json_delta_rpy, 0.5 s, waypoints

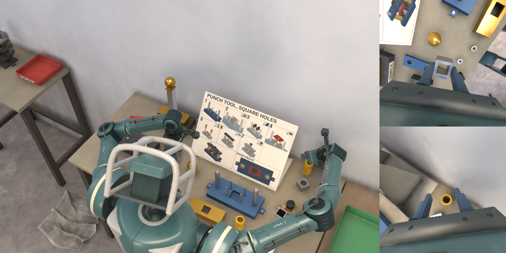R 669 -301 126, 43 44 -79, 72 -70 0, 54. L 382 167 158, -1 0 -100, -99 -16 1, 39. Base. Camera -396 -442 1429, 55 38 -75, 52 -85 -5

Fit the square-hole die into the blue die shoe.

{"right": {"position": {"x": -0.1, "y": -0.3, "z": 0.0}, "rotation": {"roll": 0.1, "pitch": 0.0, "yaw": 0.0}}, "left": {"position": {"x": 16.2, "y": -192.8, "z": 37.3}, "rotation": {"roll": -0.2, "pitch": -0.3, "yaw": -9.5}, "grip": 0.27}}
